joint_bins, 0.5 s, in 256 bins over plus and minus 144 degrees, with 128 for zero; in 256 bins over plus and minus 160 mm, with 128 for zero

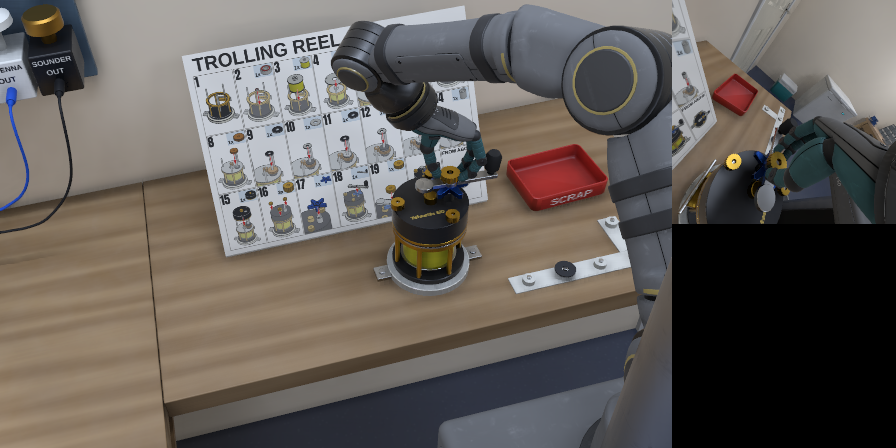R joints 6 43 41 80 -51 98 145, 491 64 995, 0 0 -100, -24 -97 0, 19, tips 13 23 104, 20 54 105, 5 55 105. Torso joints 578. Base. Camera -220 350 1658, 70 -13 -70, -23 -97 -6

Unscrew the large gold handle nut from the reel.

146 111 138 153 117 93 96 13 129 131 127 128 126 128 128 128 128 127 128 128 128
